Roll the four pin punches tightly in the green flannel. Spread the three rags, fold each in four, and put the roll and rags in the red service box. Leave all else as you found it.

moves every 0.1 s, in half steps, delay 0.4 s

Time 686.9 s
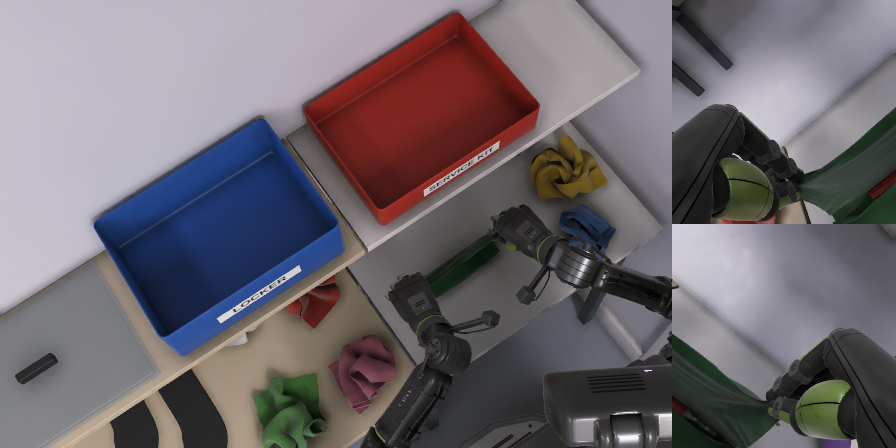C567 R538944421474592529439461569000t517546625i522556627m504549626r488547622l472549609e633944377 L496943394484592535537539416000t514460625i523449626m504449626r487453622l473451609e471942301

hold
R502502492502500501500 L504500493503500499500
R506504490 L506504490
R509506484503500502500 L507506483503502502500
R510508483505500503500 L509506480505502503500
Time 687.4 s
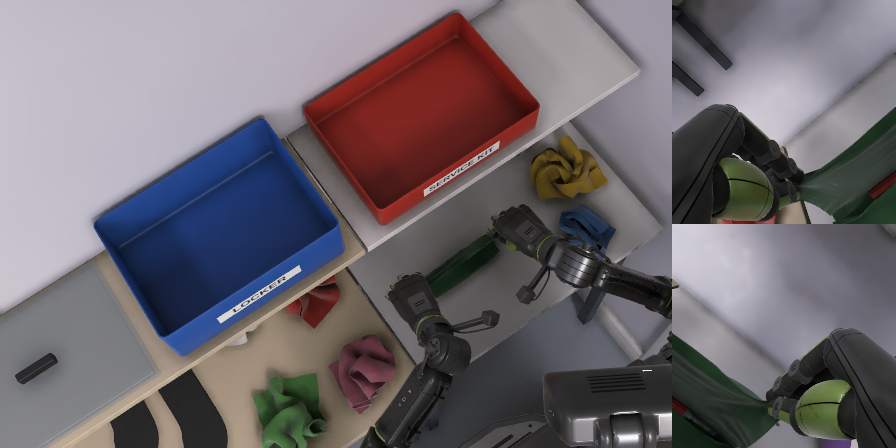C567 R538945421474592529439461569000t517546625i522556627m504549626r488547622l472549609e633944377 L496943394484592535537539416000t514460625i523449626m504449626r487453622l473451609e471942301

R511510481 L512510479506500501500
R511510481503500504500 L511510481506500501500
R511510481504500505500 L511510481
R511510481505500503500 L511510481503500502500
R511510481503500502500 L511512481505500503500e500504479
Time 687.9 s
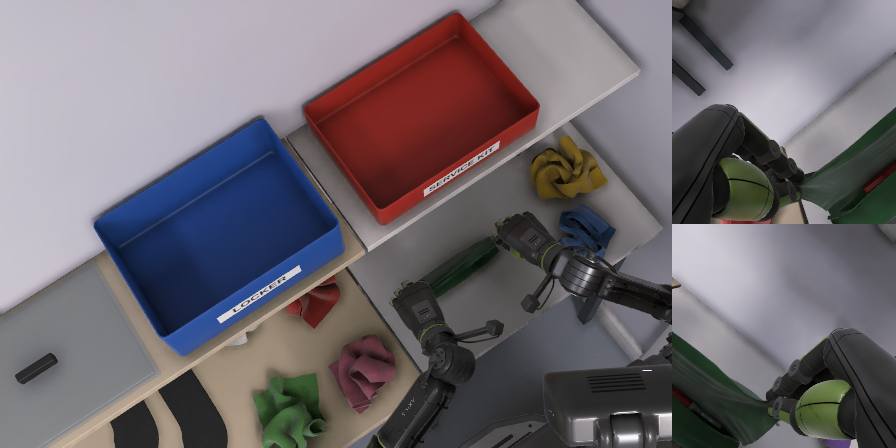C567 R540946418473591531439459568000t517546625i522556627m504549626r488547622l472549609e636944373 L498945391484591538536541416000t514460625i523449626m504449626r487453622l473451609e471944298

R511512481503500502500 L511512481
R509512480504500505500 L510512483504500500500
R508512482 L510512483503500502500
R508508486503500502500 L507508483503500502500
R506506490 L504506489
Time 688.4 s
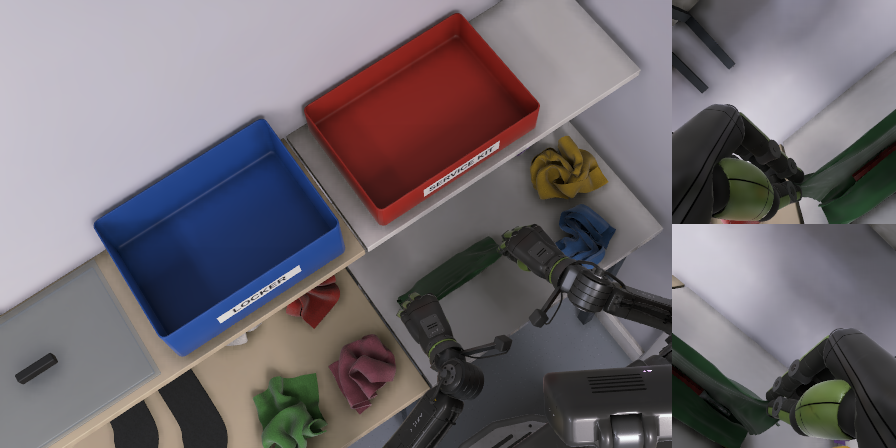C567 R543950413470589534441455566000t517546625i522556627m504549626r488547622l472549609e641945366 L501949386482589542536546419000t514460625i523449626m504449626r487453622l473451609e473946292

L501504494502500501500
hold
hold
hold
hold
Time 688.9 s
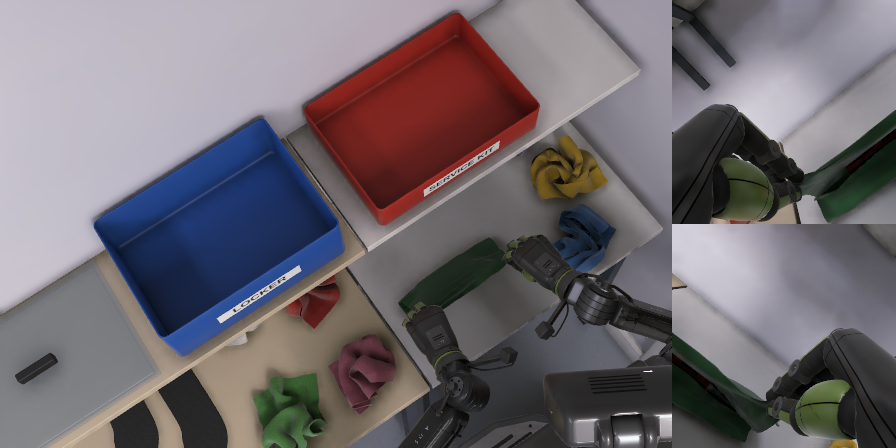C567 R545953410468587536442451565000t517546625i522556627m504549626r488547622l472549609e645946359 L503951383481587545535549420000t514460625i523449626m504449626r487453622l473451609e473948287

hold
R500500500
hold
hold
hold
R499498497
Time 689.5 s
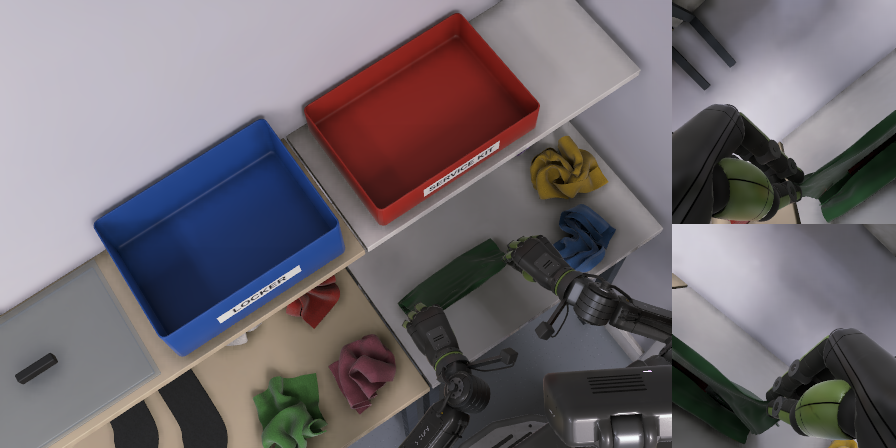C567 R545953410468588536442452565000t517546625i522556627m504549626r488547622l472549609e645946359 L503952383481587545535549420000t514460625i523449626m504449626r487453622l473451609e474948286

R500500496 L502500497
R502504492501500503500 L503504495
R506510490503498504500 L506510490502500501500
R508514486503498502500 L508516486503500502500
R509518484505500503500 L509518484505498503500
R509518484504500505500 L509518484505498503500
R508518486504500505500 L508518486506500501500
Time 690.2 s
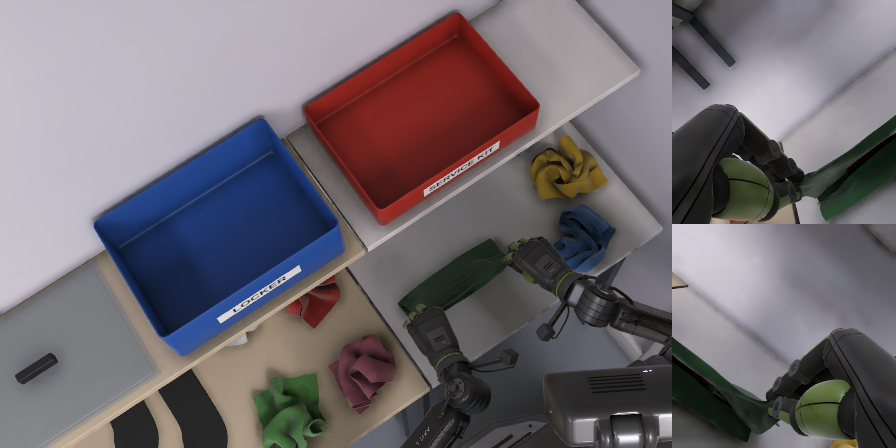C567 R545954409467587536442451565000t517546625i522556627m504549626r488547622l472549609e646946358 L504952383481587545535549420000t514460625i523449626m504449626r487453622l473451609e474948286

R507520488 L508520486
R507522488503500502500 L508522486503500502500
R507522488504500505500e510498469 L507522488505500503500
R507522488504500505500e509498468 L506522490505500503500e500500484
R506522490503500502500 L506522490503500502500
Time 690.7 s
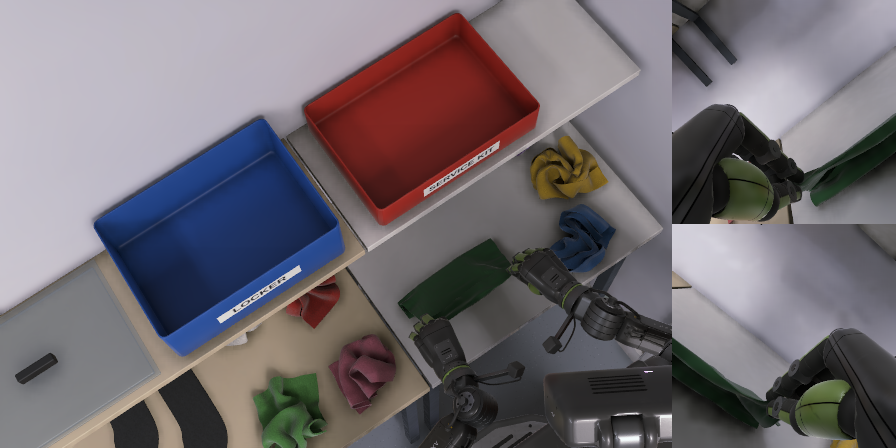C567 R548959406464585540444447563000t517546625i522556627m504549626r488547622l472549609e650945349 L506958379479585549534553423000t514460625i523449626m504449626r487453622l473451609e476950280

R505522491503500502500 L505522491503500502500
R504524493 L502524492
R503524495502500501500 L501522494503500499500
R502522497502500501500 L501522494
R502522497 L502522497502500501500
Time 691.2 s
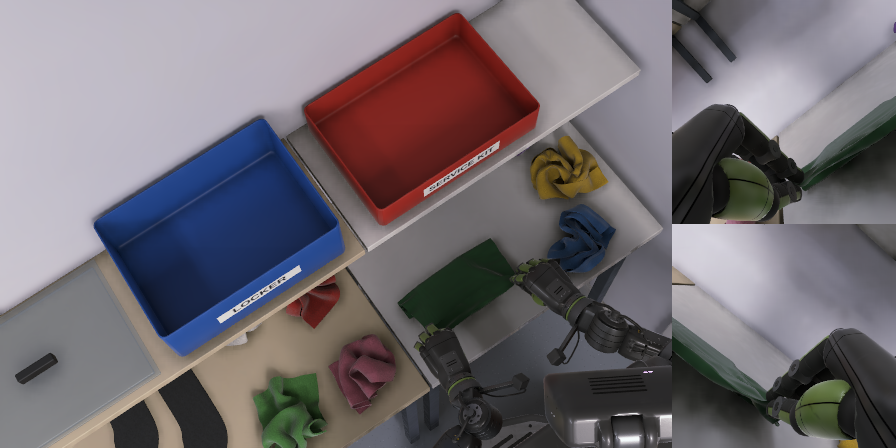C567 R549965403462582542445443561000t517546625i522556627m504549626r488547622l472549609e652945340 L508963376477582552533557425000t514460625i523449626m504449626r487453622l473451609e477950275

R501520498 L501522498
R500518500502500501500 L500520500
R499518502 L500516500
R497514501 L500514500
R497510501 L497510501
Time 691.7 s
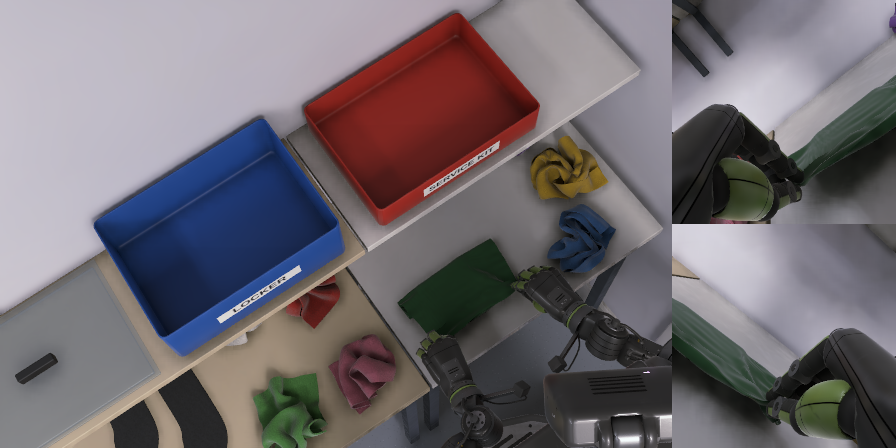C567 R550972401461581543446442560000t517546625i522556627m504549626r488547622l472549609e651946333 L509971375476581554533559426000t514460625i523449626m504449626r487453622l473451609e478951271

R499506502 L497506501
hold
L500500500
hold
hold
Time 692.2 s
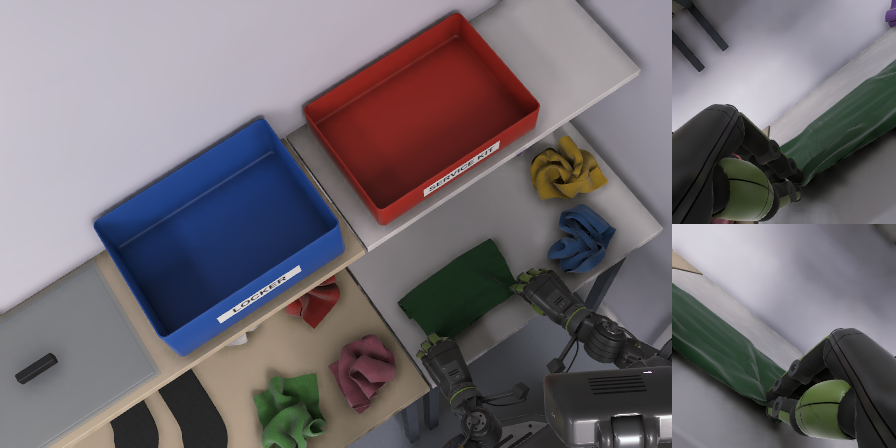C567 R550977402461581544446441560000t517546625i522556627m504549626r488547622l472549609e649947330 L509975375476581554533559426000t514460625i523449626m504449626r487453622l473451609e479951271

hold
hold
L499500502
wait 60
R496500503t501523488i498482492m501492495r500501500l500501500 L498498503t504471488i497514494m500507496r500498500l500498500
R495500504t500508495i499492496m500501497r500507500l498507500 L497498505t502487494i498503498m500499498r500492500l499494501
R497498505t499491499i499505499m500510498r500510500l499510500 L495500504t501503498i498493499m500492499r500490500l499490501
R497498505t498486500i498505498m499512499r500513500l501512500 L495500504t501508499i498488501m500490500r500487501l500490500
Rt497484501i498505498m500513501l502507500 Lt502510500i498489499m500491501r500491500l500493500
Rt498490501i500503499m500507501l501506500 Li499493500m500495501l500494500
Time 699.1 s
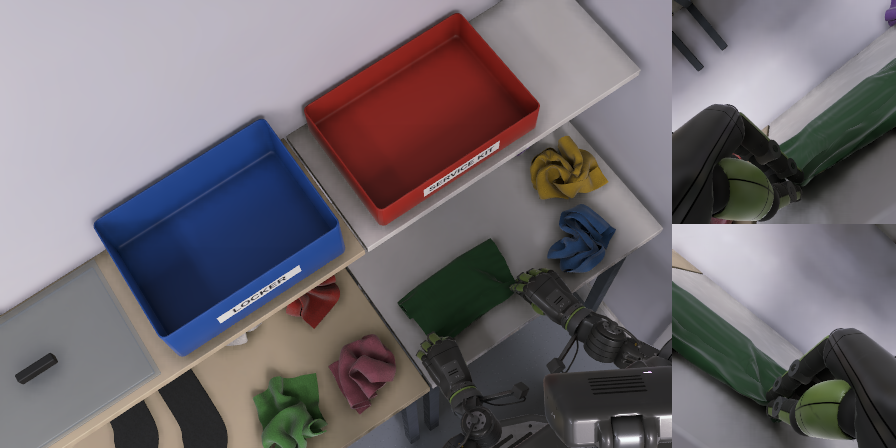C567 R550977402460581544446441560000t517546625i522556627m504549626r488547622l472549609e648947330 L509975376476581554533559426000t514460625i523450626m504449626r487453622l473451609e479951271

Rt500497500i500501500m500502500r500502500 Lt500503500i500499499m500499500l500496500
Rm500499500
Lt500499500
Rt500499501
hold
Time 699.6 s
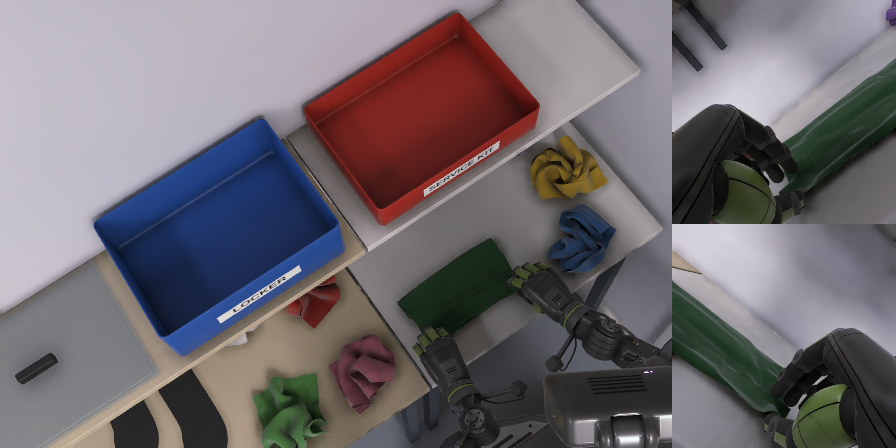C567 R549977403460581544446441560015t515532624i521562625m504563625r488561622l473562609e648947332 L508975376476581554533559426016t515468624i520438625m504438626r487438622l472439610e479951271

hold
R503496499 L499494497e492498502
R505492498 L498490495
R508486498 L499486490
R512480495498500499500t500501500 L497482485500502500500
R514474499497502498500 L494482485498508499500
R518470505497504498500 L491482488497512496500
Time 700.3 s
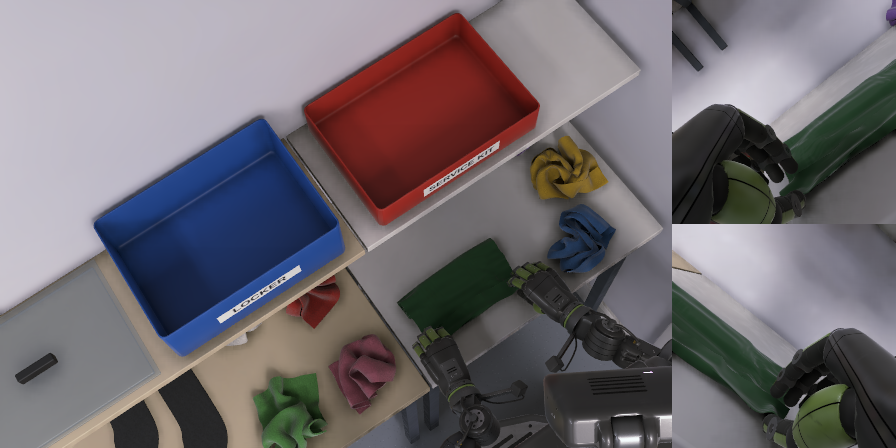C567 R550976403460581544446441560015t515532625i521562625m504562625r488562622l472564609e649947332 L508975376476581554533559426015t515468624i521438625m504438625r487438622l472436609e479951272

R519466511495506497500 L488480489498518495500
R522460514492508493500 L485480489497522494500
R524456518491510492500 L481482489494526494500
R526454519489512491500e519480552 L481482489495528493500
R528454520489512491500 L481480489495528493500
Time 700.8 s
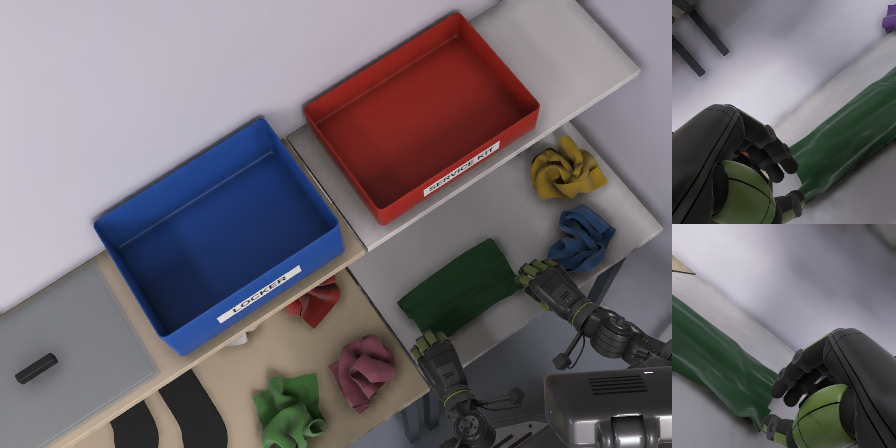C567 R553972403462582543446442562015t515532625i521561625m504562625r488562622l472564609e653944334 L507971373479582554530558424015t515468624i521438625m504438625r487438622l472436609e474948269

R527454522491510492500 L482482492495528493500
R522464519492508493500 L485486494495524493500
R515474513494506494500 L490488494496516495500
R508486507 L496492495498508499500
hold
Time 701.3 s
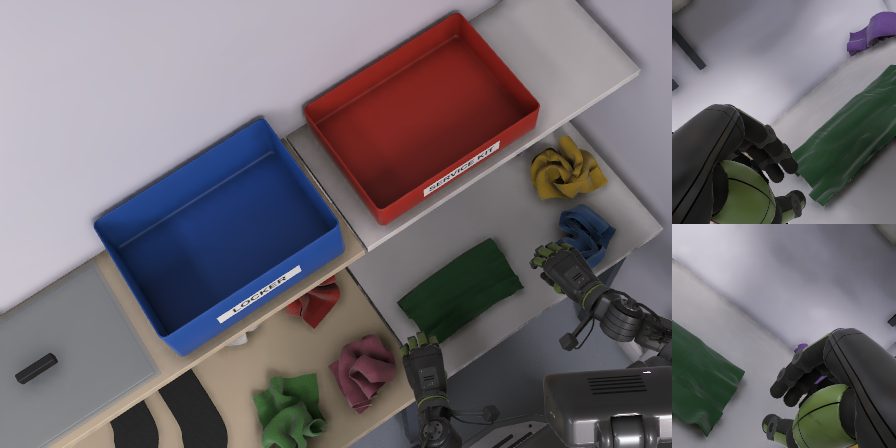C567 R561959408472588538449452572014t515532625i521561625m504562625r488562622l472564609e659939346 L503966369498585553513553416015t515468624i521438625m504438625r487438622l472436609e458935264

R500498500500502500500 L498500499
hold
hold
Li500499501
Lt514495500i501488502m500495502r500499500
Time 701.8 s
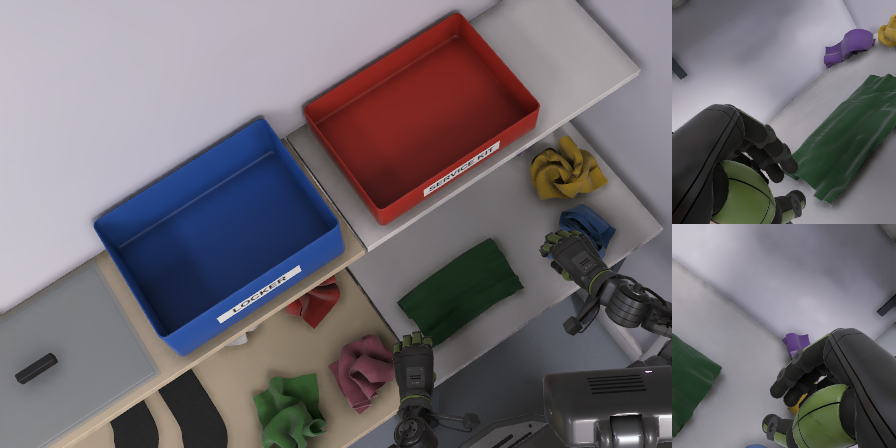C567 R565954411477591535451458576014t515532625i521561625m504562625r488562622l472564609e660937353 L501963368508586550504550414015t515468624i521438625m504438625r487438622l472436609e452927262

Lt537479492i502461499m500472506r499488503l498495500
Lt548461477i504440487m500441499r497458501l493479499
L500498500t536448462i504435473m501429485r496433487l489460491
Lt506445456i503459477m501441475r497438479l488455482
Lt491462468l493466481
